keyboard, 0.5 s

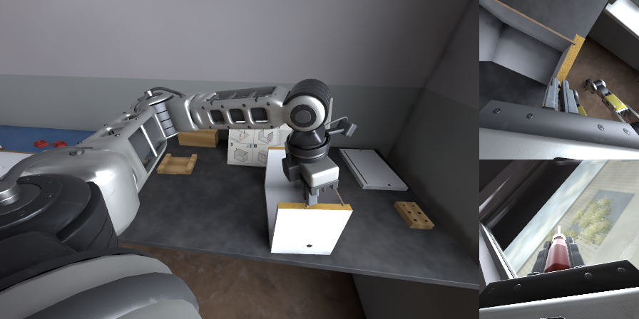R 443 268 -209, 47 -70 -53, 10 65 -76, 27. L 149 301 287, 24 97 5, 19 0 -98, 6. Base. Head 46 35. Camera 1312, 0 58 82, 100 0 0

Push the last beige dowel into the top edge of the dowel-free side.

R> x10 L> d1 r2 z11
